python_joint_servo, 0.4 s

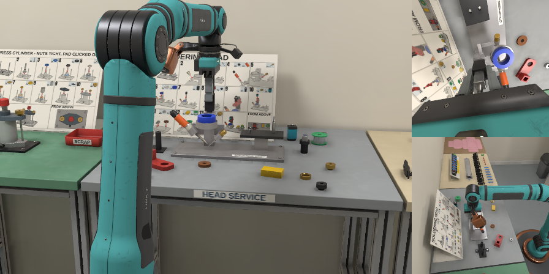R joints -15 6 88 0 87 -97, 695 169 163, 0 0 -100, -93 -37 1, 27. Camera -568 -568 468, 82 49 -28, 51 -86 0
arm.servo_j([-0.262, 0.099, 1.531, -0.004, 1.513, -1.684])
arm.gripper.move(0.027)

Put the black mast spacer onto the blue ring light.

arm.servo_j([-0.262, 0.099, 1.543, -0.003, 1.500, -1.684])
arm.gripper.move(0.000)
